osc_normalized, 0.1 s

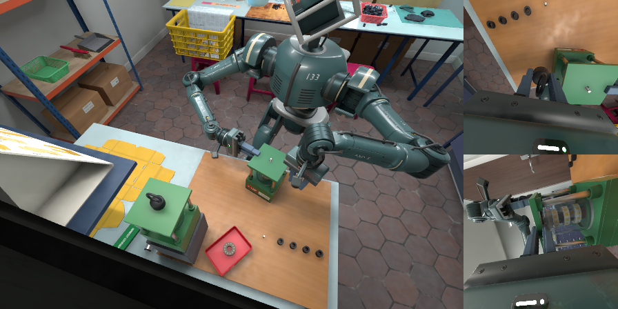R 416 34 194, -4 100 0, 0 1 -100, 9. L 448 207 227, 0 0 -100, -14 -99 0, 31. Base. Camera 823 243 816, -46 -37 -81, -61 79 -1

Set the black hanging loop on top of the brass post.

[0.000, 0.000, 0.000, 0.000, 0.000, 0.000, 1.00, -0.017, -0.054, 0.040, 0.003, 0.005, 0.111, 0.64, 0.000, 0.000, 0.000]
